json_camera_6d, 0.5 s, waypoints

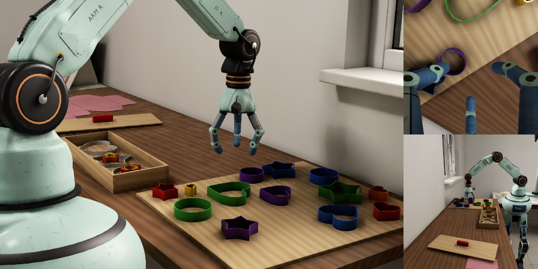R 85 29 1397, -2 97 25, -81 -16 56, 74, tips 0 -45 147, 39 23 147, -39 23 146. Base. Camera 1325, 0 -97 -26
{"arm": {"position": [0.085, 0.029, 1.397], "rotation": [-0.585, 0.193, -0.788, -0.811, -0.162, 0.562], "gripper": 0.074, "thumb": [0.000, -0.045, 0.147], "index": [0.039, 0.023, 0.147], "middle": [-0.039, 0.023, 0.146]}, "base": [0.000, 0.000, 0.000]}

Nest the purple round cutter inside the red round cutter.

{"arm": {"position": [0.124, 0.061, 1.392], "rotation": [-0.593, 0.201, -0.779, -0.805, -0.161, 0.571], "gripper": 0.075, "thumb": [0.000, -0.045, 0.147], "index": [0.040, 0.023, 0.147], "middle": [-0.039, 0.023, 0.146]}, "base": [0.000, 0.000, 0.000]}
